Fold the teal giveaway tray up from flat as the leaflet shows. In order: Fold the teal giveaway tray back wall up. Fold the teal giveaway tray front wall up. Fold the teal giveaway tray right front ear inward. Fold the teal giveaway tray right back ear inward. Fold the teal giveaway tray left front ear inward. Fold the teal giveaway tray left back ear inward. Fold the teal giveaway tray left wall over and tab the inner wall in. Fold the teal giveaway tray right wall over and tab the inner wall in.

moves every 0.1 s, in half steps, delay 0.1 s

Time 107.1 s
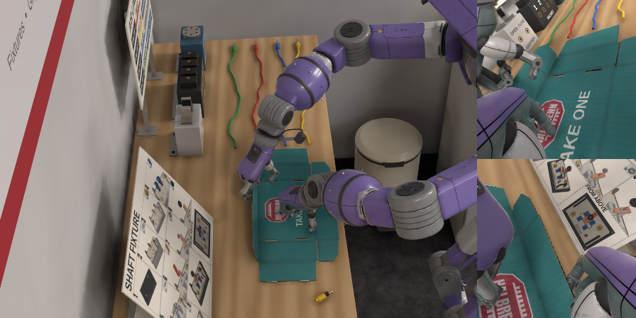C543 R496865610511599511427515434033t515515608i515582609m506544574r490540566e557800674 L517871590500600499567500426048t514497623i515410623m506457575r490459566e571789517

R525512504500484498500i501493498
R526516508i501492498
R523520517e508498527
R518522525i501493499 Li498498500
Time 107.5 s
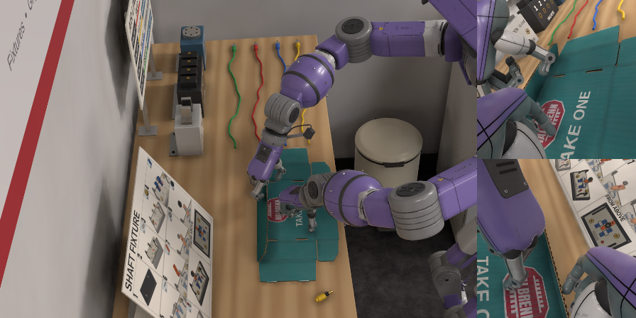C543 R501865611510599512435515426033t515515608i515581609m506544574r490540566e559801679 L517871590499600500567500426048t515497623i515411624m506457575r490459566e571789517

R515522530
R511524529i500495501
R507524521
hold
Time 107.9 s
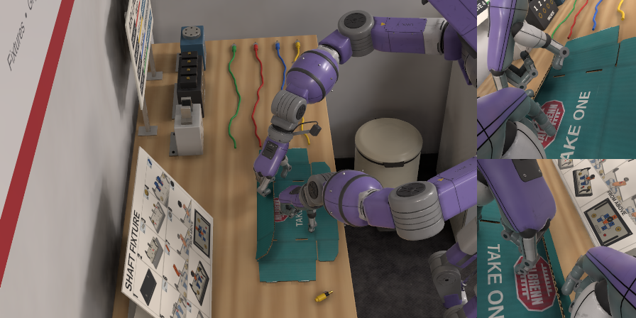C543 R505867615509599511435514425032t515515608i516579607m506544574r490540566e561800685 L517871590499600500567500426048t514496623i515411624m506457575r490459566e571789517

hold
Ri501493502
hold
R502524514
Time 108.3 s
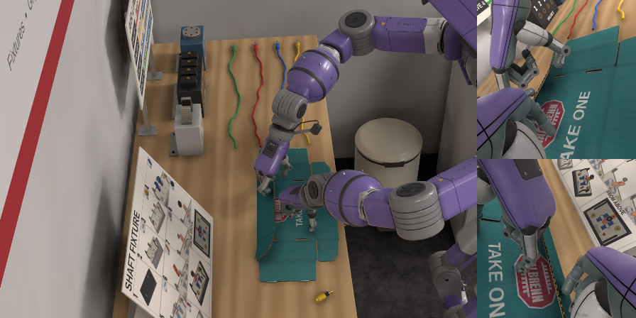C543 R505867616508599510435513425032t515515608i516580608m506544574r490540566e561800686 L518871590499600500567500426048t514496623i515411624m506457575r490459566e571789517

R503524518
R503524520
R503524520
R503524520i501491501
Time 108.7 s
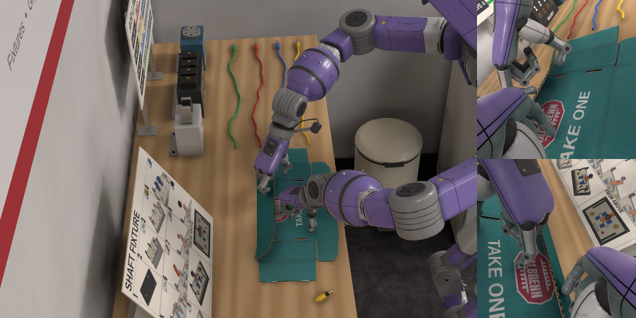C543 R505867618508599510435513425033t515515608i515581609m506544574r490540566e562800687 L518871590499600500567500426048t514496623i515410624m506457575r490459566e571789517

R503524520
R505524519
R505522519i501490501
R503524520
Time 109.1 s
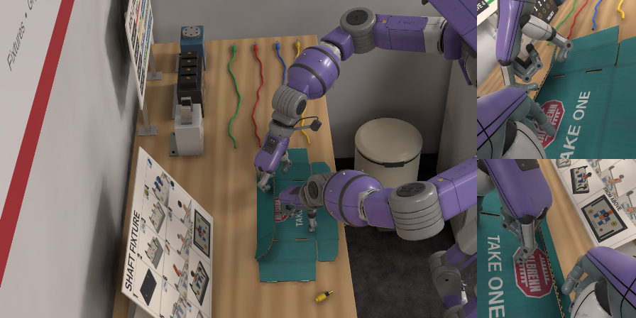C543 R505867620508599510435513425033t515515608i515582609m506544574r490540566e563800688 L518871590499600500567500426048t514496623i515411624m506457575r490459566e571789517

R503524518i501488500 Li499499500
R505524519
R505524519i502488499
R505524519
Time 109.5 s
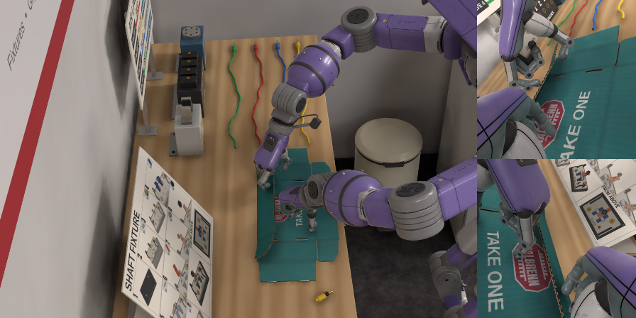C543 R505867622508599510435513425033t515515608i515581610m506544574r490540566e563800690 L517871590500600500567500426048t514496623i515410624m506457575r490459566e571789517

R505524519i502488499
R505522519i502488499
R505522519i502488499
R505522519i502488499
